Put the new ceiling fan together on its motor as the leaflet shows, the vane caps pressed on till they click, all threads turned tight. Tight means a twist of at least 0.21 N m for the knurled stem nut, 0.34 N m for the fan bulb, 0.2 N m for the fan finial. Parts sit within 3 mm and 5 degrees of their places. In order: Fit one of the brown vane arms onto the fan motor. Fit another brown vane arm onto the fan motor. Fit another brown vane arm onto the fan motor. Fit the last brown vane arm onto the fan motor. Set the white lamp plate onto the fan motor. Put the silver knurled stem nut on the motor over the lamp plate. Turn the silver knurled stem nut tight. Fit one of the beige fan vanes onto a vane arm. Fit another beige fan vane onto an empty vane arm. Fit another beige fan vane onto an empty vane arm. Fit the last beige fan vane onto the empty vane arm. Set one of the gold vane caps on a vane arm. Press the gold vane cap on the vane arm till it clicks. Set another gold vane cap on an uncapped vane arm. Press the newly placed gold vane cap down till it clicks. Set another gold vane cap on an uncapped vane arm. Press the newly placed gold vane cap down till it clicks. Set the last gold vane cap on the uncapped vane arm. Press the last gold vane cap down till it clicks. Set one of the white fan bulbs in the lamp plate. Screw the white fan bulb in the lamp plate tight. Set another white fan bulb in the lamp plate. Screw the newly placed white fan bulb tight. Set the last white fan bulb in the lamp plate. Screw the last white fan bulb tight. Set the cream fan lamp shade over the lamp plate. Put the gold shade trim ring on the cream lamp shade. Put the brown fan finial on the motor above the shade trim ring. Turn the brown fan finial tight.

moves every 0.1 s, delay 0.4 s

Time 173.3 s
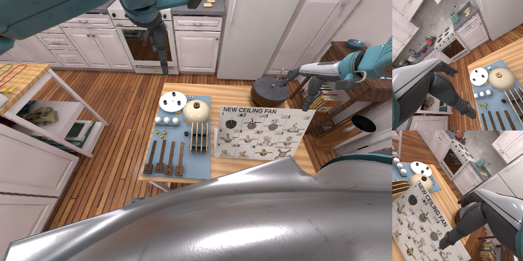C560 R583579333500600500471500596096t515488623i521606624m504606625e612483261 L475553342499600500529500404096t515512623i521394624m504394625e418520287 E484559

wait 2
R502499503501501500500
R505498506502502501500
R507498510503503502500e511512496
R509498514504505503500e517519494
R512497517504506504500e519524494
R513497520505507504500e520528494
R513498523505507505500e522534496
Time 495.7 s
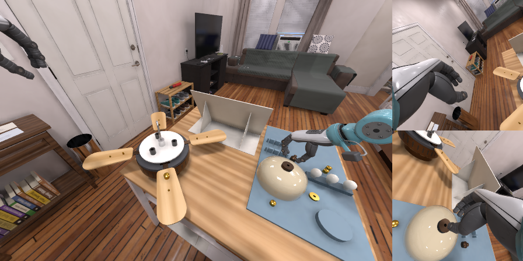C540 R592593330501600499448501585029t515525624i521569625m504569625e634544245 L403519332498594534505534406026t515474624i521432625m505432625e369524245 E500539

R559526508500509499500e498503509
R558527508500510499500
R555525508500509499500
R549525506500508499500
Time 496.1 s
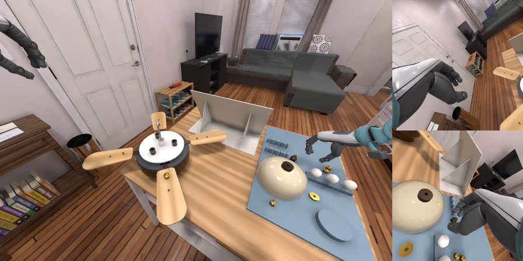C540 R619598334501600499461502592029t515525624i521569625m504569625e635545242 L403519332498594534505534406026t515474624i521432625m505432625e369524245 E500539

R536524505501506499500
R518523502
R506518501500501499500
hold
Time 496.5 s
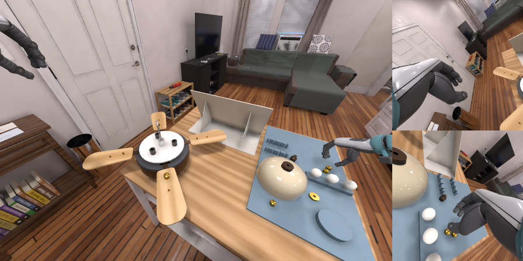C540 R646611338501600498474502597029t515525624i521569625m504568625e632549251 L403519332498594534505534406026t515474624i521432625m505432625e369524245 E500539

hold
hold
hold
hold
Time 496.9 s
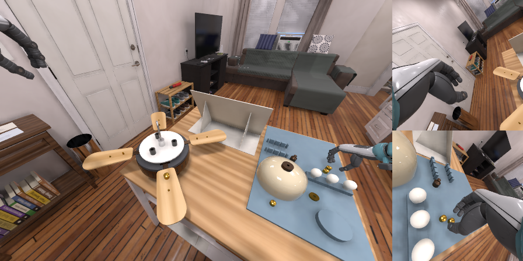C540 R653619339502600499478502598029t515525624i521569625m504568625e631552255 L403519332498594534505534406026t515474624i521432625m505432625e369524245 E500539

R496505500500500501500
R492510500
R491517501501500501500
R493520501501500501500
R495519500
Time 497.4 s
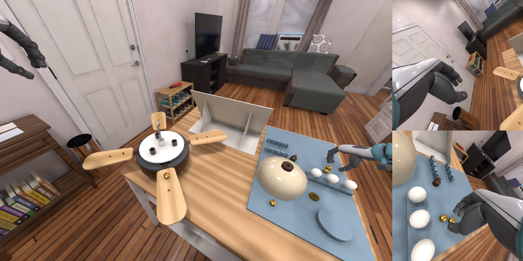C540 R653619339502600499479502598029t515525624i521569625m504568625e631552254 L403519332498594534505534406026t515474624i521432625m505432625e369524245 E500539

R498515500
R500509500
R500503500
hold
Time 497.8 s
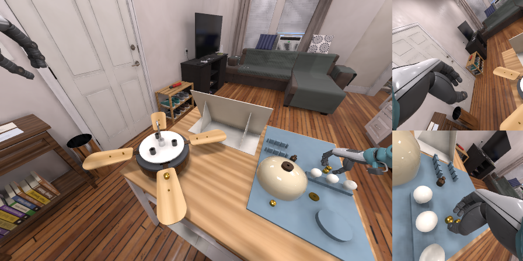C540 R650626339500600499479501598029t515525624i521569625m504568625e630556255 L403519332498594534505534406026t515474624i521432625m505432625e369524245 E500539

hold
hold
Rt500505500i500496500m500495500
hold
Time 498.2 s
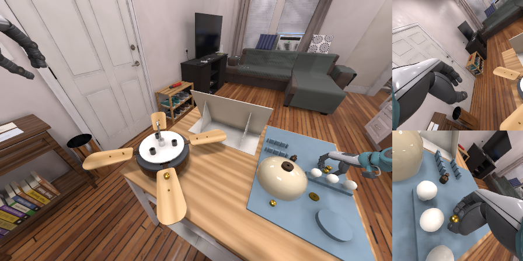C540 R649629339500600499478501598029t515525624i521569625m504568625e629557256 L403519332498594534505534406026t515474624i521432625m505432625e369524245 E500539

Ri500496500
Rt500504500i500496500m500495500
Rt500503500i500496500m500495500
Rt500503500i500496500
Rt500499500i500495500m500499500
Ri500495500m500501500
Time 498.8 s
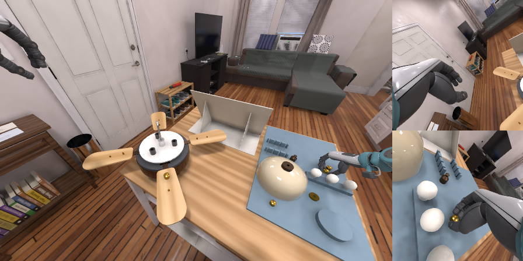C540 R649629339500600499478501598020t515529624i521565625m504564625e629557256 L403519332498594534505534406026t515474624i521432625m505432625e369524245 E500539

Rt500501500i500499500m500499500
Rt500506499i500499499m500498499
Rt501508498i500499499m500497499
Rt500506498m500498499
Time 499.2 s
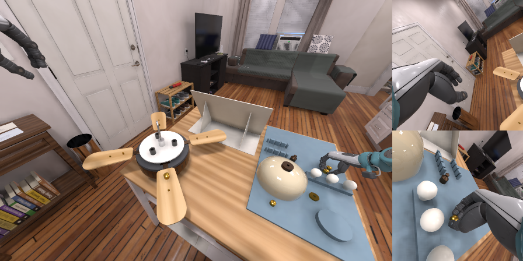C540 R649629339500600499478501598015t515531624i521561625m504561625e629557256 L403519332498594534505534406026t515474624i521432625m505432625e369524245 E500539

Ri500497499
Rt500506499m500497499
Ri499496499
hold
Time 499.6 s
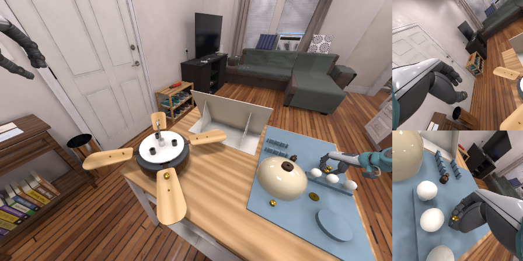C540 R649629339500600499478501598013t516532624i521560625m504560625e629557256 L403519332498594534505534406026t515474624i521432625m505432625e369524245 E500539

Rt500507498m500496499
Rt500508498i500495499
hold
R500498500i500495498
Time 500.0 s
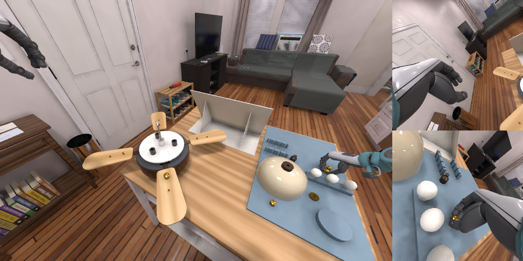C540 R649629339500600499478501598013t516532624i521559625m504560625e629557256 L403519332498594534505534406026t515474624i521432625m505432625e369524245 E500539

R500490500
R497480500
R485469503501499500500t501509497m501496498
R470462505
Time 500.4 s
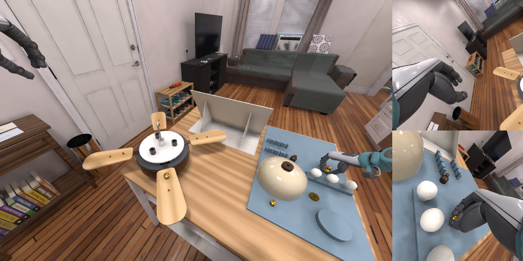C540 R649629339500600499478501598012t515532624i521559625m504560626e629557256 L403519332498594534505534406026t515474624i521432625m505432625e369524245 E500539

R459458506500498501500
R454456507t500510497i500495498m500495498
R452455508500499500500
R452456508500499500500e500488503
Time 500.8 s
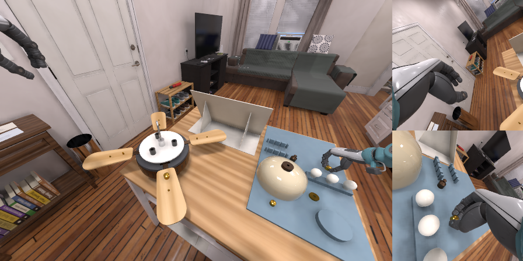C540 R647622339500600500478500598012t515532624i521559625m504560626e631553253 L403519332498594534505534406026t515474624i521432625m505432625e369524245 E500539

R448461509500498501500e498489509
R444467509499498501500
R440478510
R437487511500499500500
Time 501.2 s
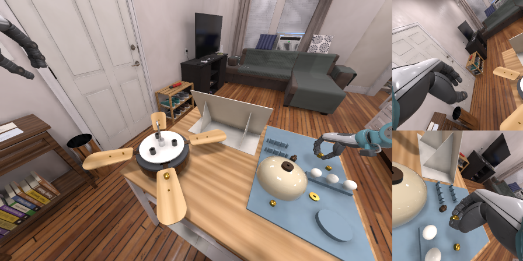C540 R626601343501600500476500597012t515533624i521559625m504560625e633545249 L403519332498594534505534406026t515474624i521432625m505432625e369524244 E500539

R435495511500498501500
R435499511500498501500
R435500511500498501500e482499533
R434500510e478497535
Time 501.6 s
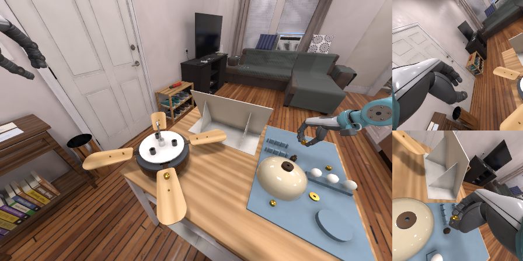C540 R601589346500600500474500596012t515533624i521558625m504560625e631543257 L403519332498594534505534406026t515474624i521432625m505432625e369524245 E500539

R434499511500498500500
R435500511
R435500511
R435500511501498501500e461499535
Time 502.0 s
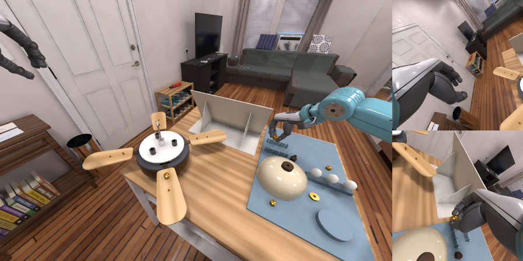C540 R573588351500600500471500596012t515533624i521558625m504560625e622543271 L403519332498594534505534406026t515474624i521432625m505432625e369524245 E500539

R435499511e457497533
R435499511500498500500e452498531
R435500510e447499528
R437500510501499500500e446499523
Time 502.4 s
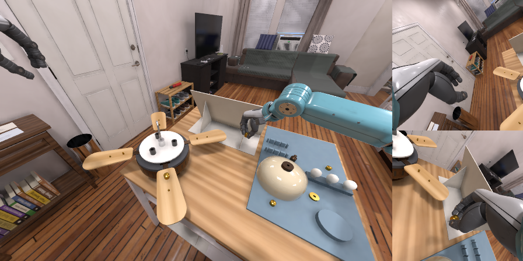C540 R545588355500600499469501595012t515533624i521558625m504560625e607544287 L403519332498594534505534406026t515474624i521432625m505432625e369524245 E500539

R443499509501498500500e450499517
R453501508e456500512
R471507505
R487512502
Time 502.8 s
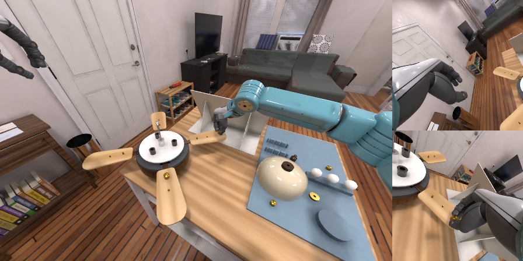C540 R518588359500600499467501594012t515533624i521558625m504560625e585543299 L403519332498594534505534406026t515474624i521432625m505432625e369524244 E500539

R497510501
hold
hold
hold
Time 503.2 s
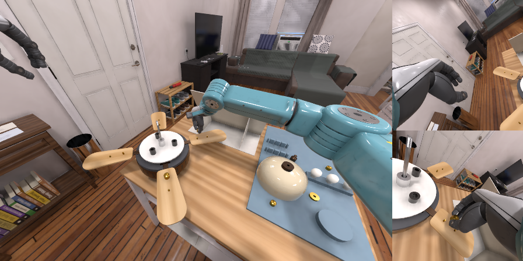C540 R501589362500600499466501594012t515533624i521558625m504560625e572544302 L403519332498594534505534406026t515474624i521432625m505432625e370524245 E500539

hold
R500501500
R500503500
R499505501
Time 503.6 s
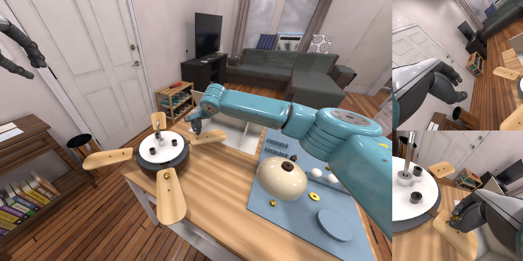C540 R500591362500600500466500594012t515533624i521558625m504560625e572544302 L403519332498594534505534406026t515474624i521432625m505432625e369524245 E500539

R499505501
R499505501
R500505501500500499500
R500506501
R500506500
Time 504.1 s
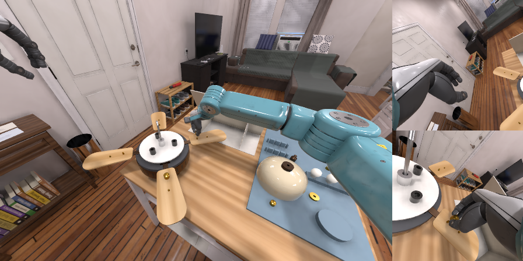C540 R500593362500600500466500594012t515533624i521558625m504560625e572545302 L403519332498594534505534406026t515474624i521432625m505432625e369524245 E500539

R500505500
R500505500t501509498i499495499m500494498
R500506500
R500506500
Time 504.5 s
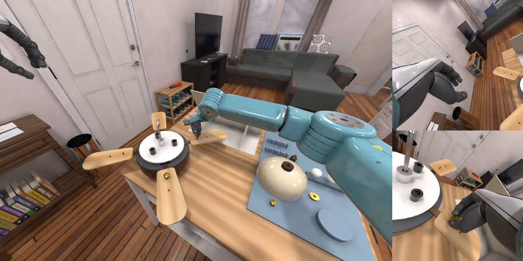C540 R500595363501600500466501594012t515533624i521558625m504560625e571546302 L403519332498594534505534406026t515474624i521432625m505432625e369524245 E500539

R500505500
R500504500
R500505500
R500505500
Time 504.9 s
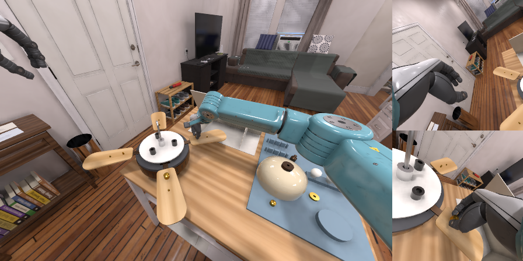C540 R500598363501600500466501594012t516532624i521558625m504559625e571548302 L403519332498594534505534406026t515474624i521432625m505432625e369524245 E500539

R500504500
hold
hold
hold
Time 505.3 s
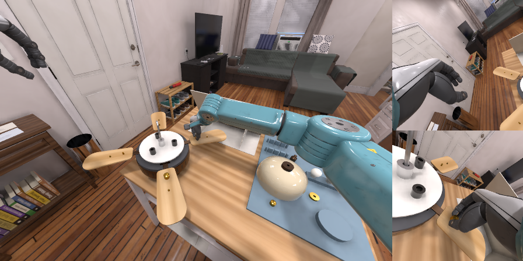C540 R500600363501600500466501594012t516532624i521559625m504559625e571549302 L403519332498594534505534406026t515474624i521432625m505432625e369524245 E500539

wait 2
Rt500505499i500498500m500497499
Rt500499500i500499500m500499500
Ri500501500m500501500
Rt500499500i500502500m500502500
Rt500499500i500503500m500503500
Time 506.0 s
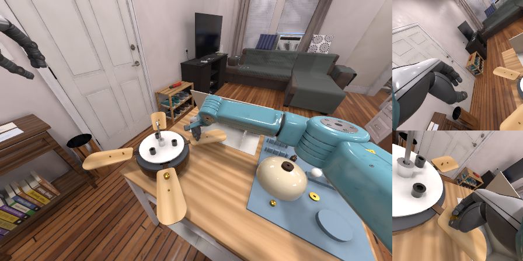C540 R500600363501600500466500594012t516532624i521559625m504559625e571549302 L403519332498594534505534406026t515474624i521432625m505432625e369524245 E500539

Rt500498500i500503500m500503500
Rt500496500i500503500m500504500
Rt500498500i500504500m500504500
hold
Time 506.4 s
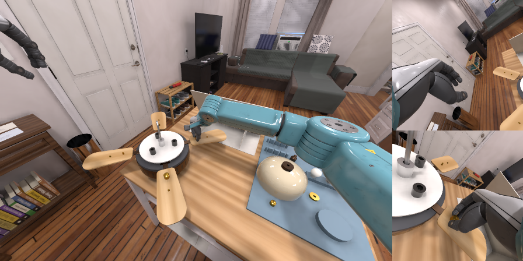C540 R500600363501600500466501594015t516530625i521560625m503561626e571549302 L403519332498594534505534406026t515474624i521432625m505432625e369524245 E500539

hold
R500496500m501500500
R500492500
R502490499500500501500
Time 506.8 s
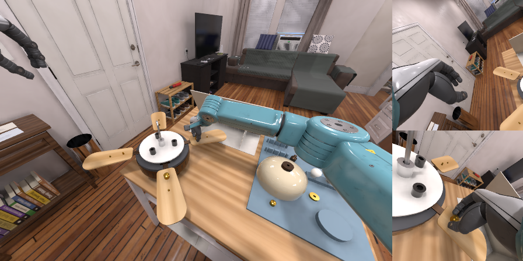C540 R500600363501600500466501594023t516527625i521565625m503565626e571549302 L403519332498594534505534406026t515474624i521432625m505432625e369524245 E500539

R503492498
R503495499
hold
hold
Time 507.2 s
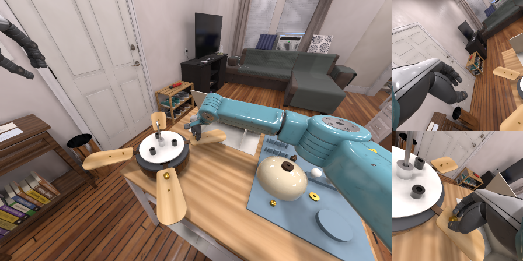C540 R500598363500600500466500594023t516528625i521565625m504566626e571548302 L403519332498594534505534406026t515474624i521432625m505432625e369524245 E500539

hold
hold
Rt499506500i500495500m500494500
hold
Ri500494500m500494500
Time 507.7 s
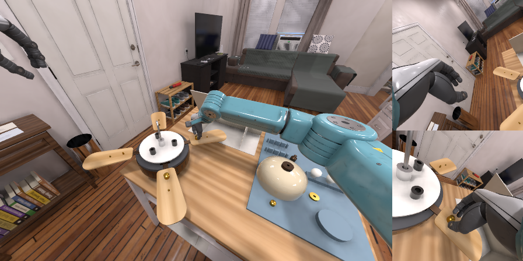C540 R501596363500600500466500594023t516528625i521565625m504566626e572548302 L403519332498594534505534406026t515474624i521432625m505432625e369524245 E500539

Rt500505500i500494500m500494500
Ri500497500m500498500
Rt501510497i500494498m500496498
R500501500t500502500i500498500m500499500
R500504500t501509497i500494498m500496498
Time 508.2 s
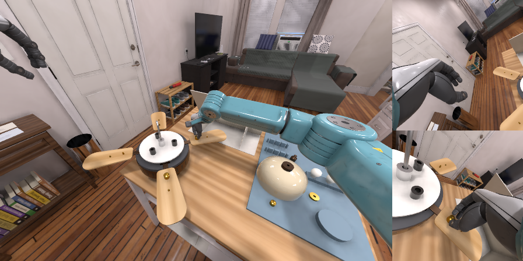C540 R501596363500600500466500594012t515533625i521560626m504559626e572548302 L403519332498594534505534406026t515474624i521432625m505432625e369524245 E500539

R500507500t502516493i499489495m500494497
R500509500t500498501i500501501m500501501
R500511499i500503501m500503502
R501514499499500500500t500498501i500501500m500503502
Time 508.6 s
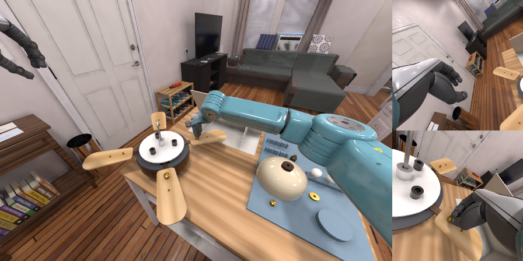C540 R501597363500600500466500594000t515540624i521555625m504555625e572548302 L403519332498594534505534406026t515474624i521432625m505432625e369524245 E500539

R501516499t500502499i500498499m500502501
R501518499
R501520499
R501520499
